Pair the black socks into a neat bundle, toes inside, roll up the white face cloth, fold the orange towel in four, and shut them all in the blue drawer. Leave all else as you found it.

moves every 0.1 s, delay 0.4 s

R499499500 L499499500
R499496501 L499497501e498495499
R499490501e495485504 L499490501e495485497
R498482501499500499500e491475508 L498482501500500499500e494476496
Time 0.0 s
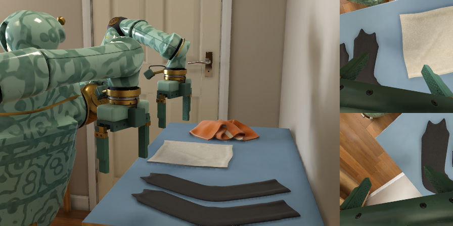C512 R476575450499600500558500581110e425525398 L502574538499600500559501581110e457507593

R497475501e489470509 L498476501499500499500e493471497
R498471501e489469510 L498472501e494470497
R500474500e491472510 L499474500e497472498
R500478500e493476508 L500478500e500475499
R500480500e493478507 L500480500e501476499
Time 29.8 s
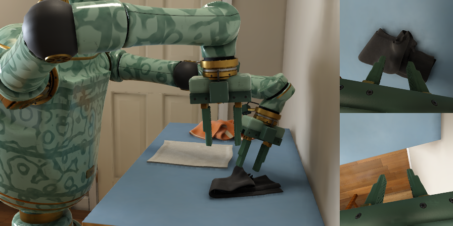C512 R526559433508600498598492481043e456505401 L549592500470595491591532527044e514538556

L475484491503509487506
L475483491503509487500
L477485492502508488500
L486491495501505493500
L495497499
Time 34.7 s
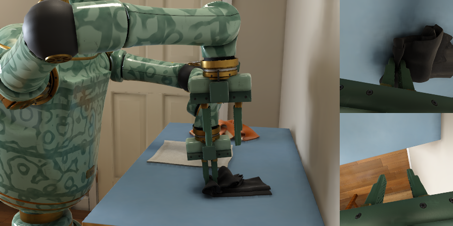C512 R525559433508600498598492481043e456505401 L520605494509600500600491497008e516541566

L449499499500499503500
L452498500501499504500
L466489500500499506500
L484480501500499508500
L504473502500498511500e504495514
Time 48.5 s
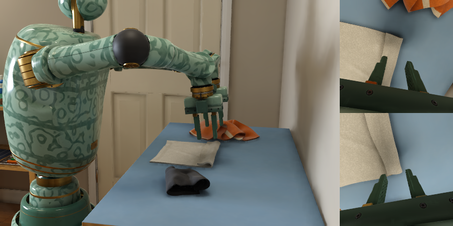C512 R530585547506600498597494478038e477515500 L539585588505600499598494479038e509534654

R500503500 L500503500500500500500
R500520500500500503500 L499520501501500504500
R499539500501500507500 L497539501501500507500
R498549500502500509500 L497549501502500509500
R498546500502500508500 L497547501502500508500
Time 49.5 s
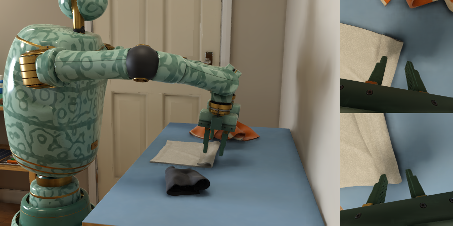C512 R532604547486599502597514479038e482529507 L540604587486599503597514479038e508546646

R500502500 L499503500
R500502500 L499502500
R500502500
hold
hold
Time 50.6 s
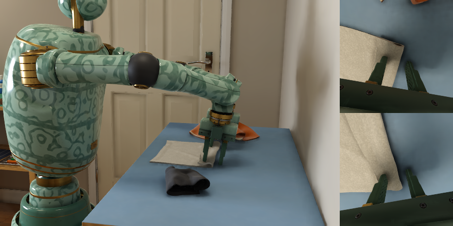C512 R532607547486599502597514479038e482531507 L540607588487599503597514479038e507547646

hold
R497503500500500500476 L497501500500500500476
R493503501 L493502501
R490502502500499500473 L491502502500500500480
R492503502 L492502502
R494504501500500501500 L494503502
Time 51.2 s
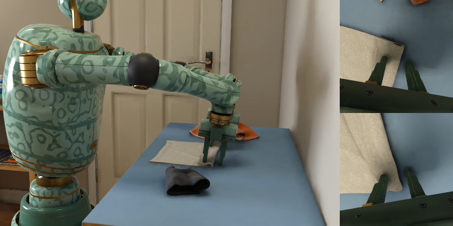C512 R532608547486599502597514479038e482531506 L540607588487599503597514479036e507548647

R496503500 L497502502
R497503500 L498501501
R498503500
hold
hold
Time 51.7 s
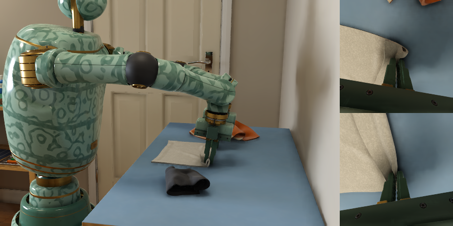C512 R529607548486599502597514479005e481530504 L537607588487599503597513479005e507547649

R496496501498500493500 L497494501499500493500
R494489502497500486500 L495487502498500486500
R491485502497500482500 L493483502497500483500
R491484502497500482500 L493484502497500483500
R490488502496500483500 L491488502497500483500
R489493502496500483500 L489492503496500483500
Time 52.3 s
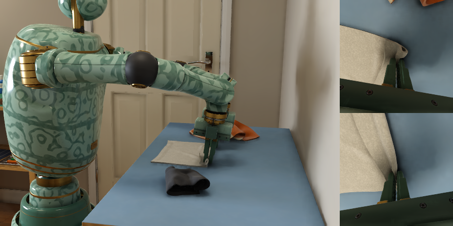C512 R528606548493600501597507479004e479527500 L536605588494600502597507478004e508546654

R488496503496500482500 L488496503496500483500
R487499503496500482500 L488500503497500483500
R488503502496500483500 L488504502497500482500
R489507502496500483500 L489507502497500482500
R488509503496500485500 L487509503497500484500
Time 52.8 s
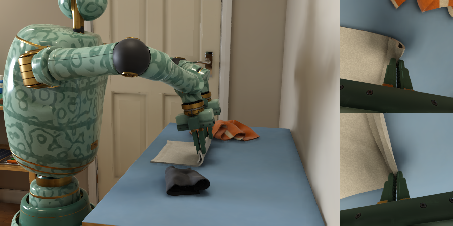C512 R522600549526596495594474479004e474520492 L531599590526596495594474480004e506545665

R487510503497500487500 L486510503497500487500
R491506502498500492500 L491506502
L497502501500500498500
hold
hold
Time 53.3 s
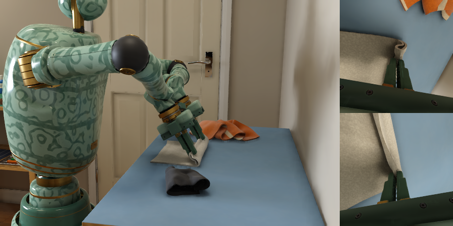C512 R516603551553584489582446482004e476521495 L524602591554584489582445482004e504550669

R498498500500501501510 L498498500500500501510
R496496501501500503522 L496495500501500503523
R495494501501500504500 L495493501501500504500
R495492501501500505504 L495492501501500505503
R494488501502500510500 L494488501502500510500
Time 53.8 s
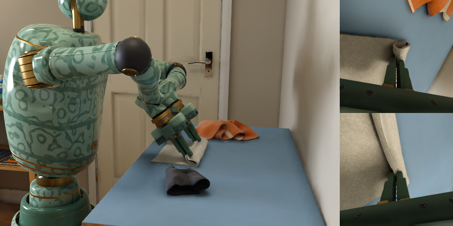C512 R514604551557581488580442483004e476521496 L523603591556582488580442483004e504551669

R494484501503500515503 L494484501503500515503
R496481500504500518500 L496481500503500518500
R500479500504500519500 L500479500504500519503
R509478499504500519500 L509477498504500519500
R517477497504500518505 L517477496504499519500
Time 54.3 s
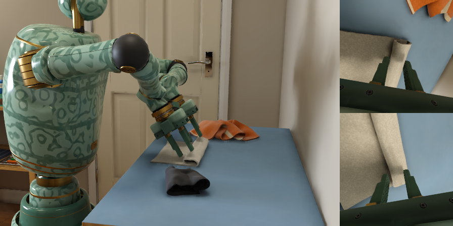C512 R512599552545588490586453481033e474517492 L520598592545589491587454481033e505545669

R521477495505500518500 L521477495503499518500
R520479495504500517500 L520478495503500517500
R512487498503500511500 L512486497502500511500
L503495499500500503503
R499499500
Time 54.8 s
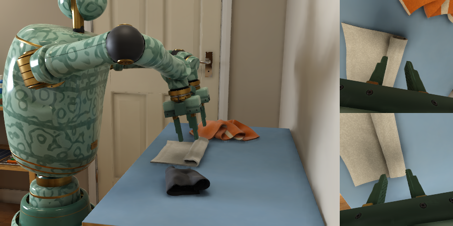C512 R516588551513599497597487479038e473513493 L525587591512599498597488479036e508534663

hold
hold
hold
R500511500500500502500 L500511501501500502500
R501530500501500505500 L501531501502500506500
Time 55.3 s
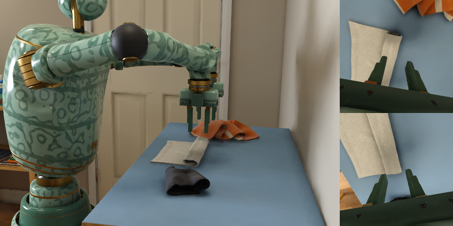C512 R521583550499600500598501478038e474513495 L529582590500600500598500479039e508531659

R503545500502500508500 L501546500502500509500
R503549499502500509500 L501549500502500509500
R501541499501500507500 L500541500501500506500
R500528500 L499530501
R500516501 L499518501500500500500
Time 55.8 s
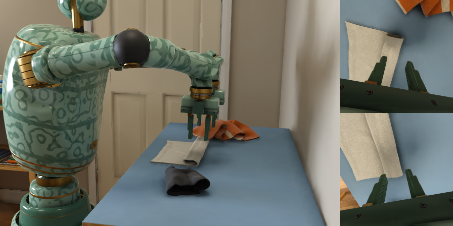C512 R521595550492600502597508479038e477520498 L530594590492600502597509479039e508539657

R499508500 L499508501
L499504500
R500503500 L500503500
R500502500 L500502500
R500502500
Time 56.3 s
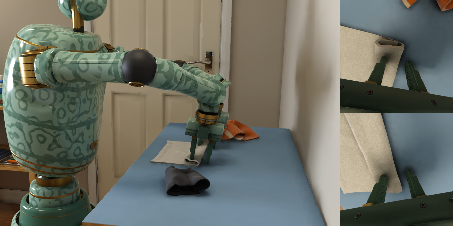C512 R522608550486599503597514479038e480529501 L530607590486599503597515479039e507547654

R500501500 L500502501
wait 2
R499502500500500499476 L499502501500500499475
R495502501 L495502501
R492503501500500499476 L492502502500500500466
R492503501500500500500 L493504502
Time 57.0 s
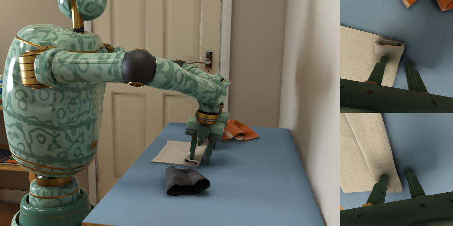C512 R522607550486599503597515479038e480529501 L530607590485599503597515479039e507547654

R493503500 L493504502
R494502500 L494502502
R496501500
L499502501
L499502501
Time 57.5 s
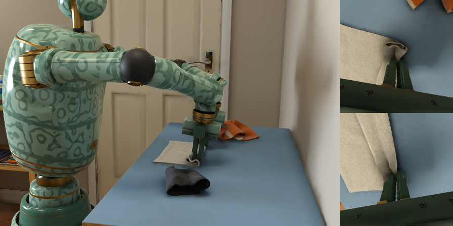C512 R519607550486599503597514479005e479528499 L527606590486599503597515479005e507546656

hold
hold
R496494500498500493500 L497495502499500492500
R493487501496500485500 L494488502497500484500
R490484501496500482500 L491484503496500481500
R490485502496500482500 L491485503496500481500
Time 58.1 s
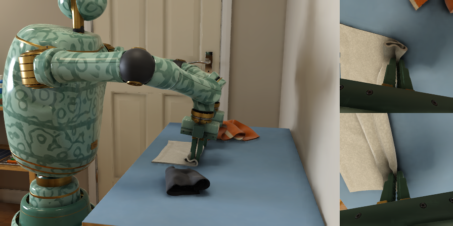C512 R518607550486599503597514479005e479528499 L527606590486599503597515479005e507546656

R489489502496500481500 L490489503497500482500
R487493502495500481500 L487493503497500482500
R485497503495500482500 L485497503497500481500
R483500504495501482500 L484501504497500481500
R483505504496500482500 L483506504497500481500
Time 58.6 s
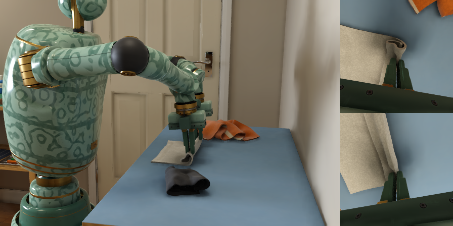C512 R514600551518598496596482479004e474519492 L522599592518598496596482479004e506543666

R482509504496500482500 L482510504497500482500
R483514503497500486500 L483514503497500486500
R486515503498500490500 L486515503498500490500
R492510502 L491510502
R496503501499500498500
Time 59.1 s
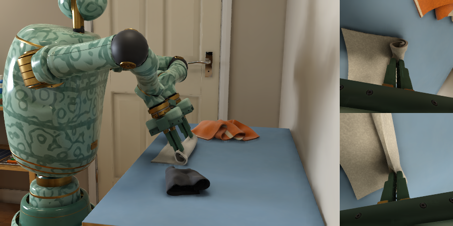C512 R505602553550586489584449482004e476517496 L513601593550586490584449482004e505546669

hold
hold
R499499500500500502510 L498498501500500502510
R497496501501500504523 L496496501501500503523
R496494501501500505500 L495495501501500504500
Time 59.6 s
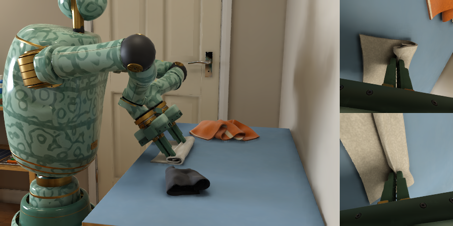C512 R501606554558581488579441483004e479519502 L510605594558581488579441483004e505550668

R495494501501500506504 L495494501501500506504
R495489501502500510500 L495488501502500510500
R494484501503500515503 L494484501503500515503
R497480500504500517500 L497480500504500518500
R501478500504500518500 L501478499504500519500
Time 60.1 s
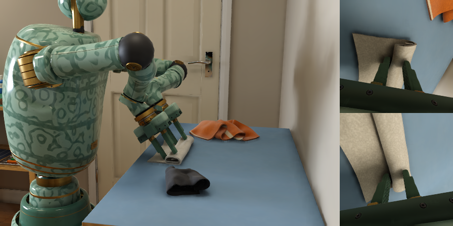C512 R499603554552585488583447482031e477518499 L508603595552585489583447482031e505548668

R512476498504500519500 L512475497503499519500e501483499
R522474495504500519505 L522473495503499518505e502485495
R527473494505500519500 L527473494503500518500
R526475494505500517500 L526475494503500517500
R516484497503500510500 L515484496502500511500
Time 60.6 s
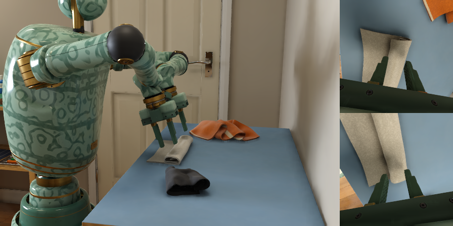C512 R500593554523597494595476480034e472513491 L509592595523597496595476480034e506537669

R505494500 L505494499
hold
hold
R500500499500500500500 L499500500
hold
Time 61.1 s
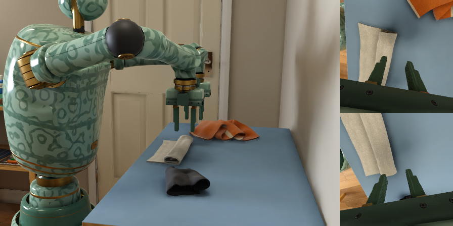C512 R511583552500600500598500479039e472510492 L519582592500600500598500479039e508531664

R498511500500500502500 L498510501501500502500
R495531501501500506500 L495530502501500506500
R495545501502500508500 L493546502502500508500
R495547501502500509500 L493550502502500509500
R495538501501500507500 L493542502501500507500
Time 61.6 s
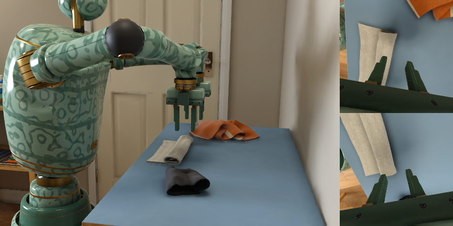C512 R510585552499600500598501479039e472511493 L518584592499600501598501479039e508532664

R496528501 L496529501
R498517500 L498517501
R499508500 L499509500
R499504500 L499505500
R500502499 L499503500
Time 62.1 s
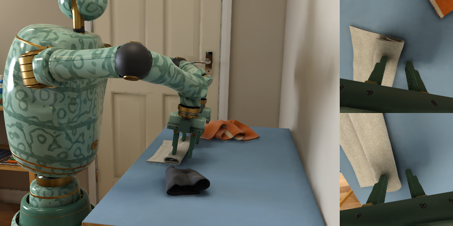C512 R508606552486599502597514479039e477525495 L516606593486599503597514479039e507546662

L499502500
R500501500
L500502500
hold
hold
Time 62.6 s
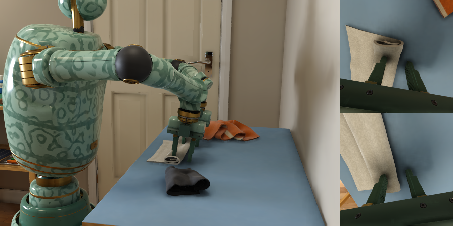C512 R508607552486599502597515479039e477526495 L516606593486599503597514479039e507546662

R499502500500500499475 L499502500500500499475
R495502500 L495502501
R491502501500500500463 L492503503500500499479
R493503501 L492503503
R493503501 L493504503
R494501500 L495503502
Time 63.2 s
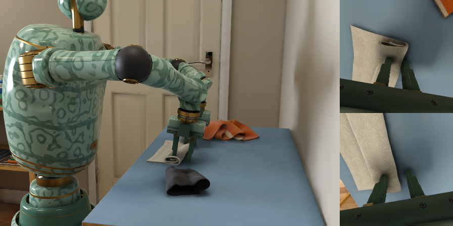C512 R507606553486599503597514479015e476526495 L515606593487599503597514479015e507546662

L497502502
R498502499500500500500 L498502502
hold
hold
R495494501498500492500 L496494502499500493500
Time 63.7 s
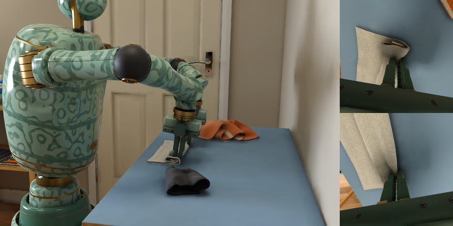C512 R505606553486599503597514479005e476525494 L512605593487599502597513479007e507546664

R491486502496500484500 L493487503498500485500
R487483502495500481500 L490483503497500482500
R487484502495500481500 L489484503497500482500
R487489503496500482500 L488489503497500482500
R485493504496500482500 L486494503497500481500
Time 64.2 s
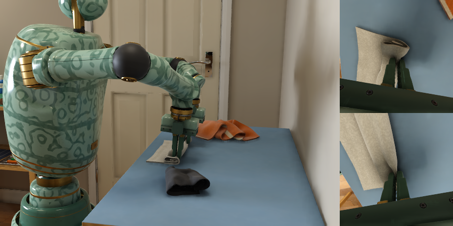C512 R503604554498600501598502479004e474522492 L511603594498600501598502478007e506544666

R483498504495500481500 L483498504497500481500
R481502504495500481500 L481502504497500481500
R481507504495500482500 L481507504497500482500
R481511504496500483500 L481511504497500483500e502512483
R483515504497500487500e516505543 L482514504497500487500
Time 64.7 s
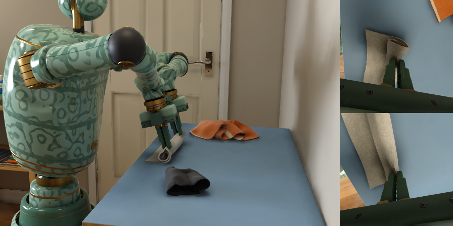C512 R495599555532594493592467480004e474514494 L504598596532595494592467480006e506540669

R486515504498500491500e513494548 L485516503498500491500
R492510502e506492537 L491511501
L497504501500500499500
hold
R500501500500500500500
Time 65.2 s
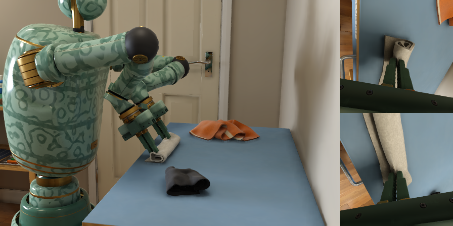C512 R486605557556582488580442483004e482514515 L494604598556582489580443483006e507546661

R500501500
hold
R500501500500501501510 L499500500501500501510
R499499500501501502509 L498499501501500502508
R497497500501500504516 L497496501501500504511
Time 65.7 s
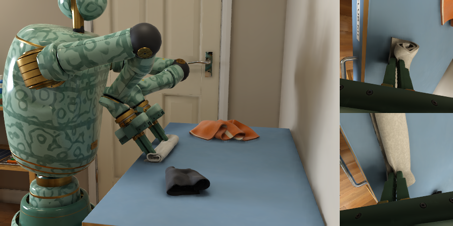C512 R485605558558581487579441483004e482512518 L494605598557581488579442483006e507546660

R496495501501500505500 L496494501501500505500
R495492502501500505512 L495492500501500506514
R494489501502500510500 L494489501502500510500
R493485501503500515503 L494485501503499514503
R496482500503499516500 L496481501503499516500
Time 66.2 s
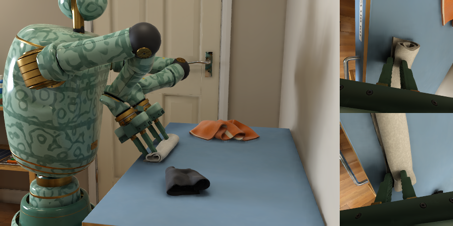C512 R484604558554583488582445482026e481511515 L492603598553584489582446482027e507545661

R500480499503496516500 L499479500503499516500
R508480497502491513500 L505478500502498513500
R514481494500486509503 L511478499501496509503
R518481492499483507500 L515478499500495507500
R519481492499483507500 L517478499500496507500
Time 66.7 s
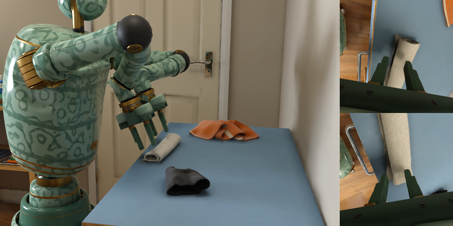C512 R482596558532594492593467483033e474506500 L490595599532595494593468480033e507536666

R520482492499483507500 L518479499500496507500
R520482492499482507504 L518479498501496506503
R520482491498482507500 L518478498501495506500
R520481491498483506500 L517478499501495506500
R520482492499483506500 L517478499500496506500
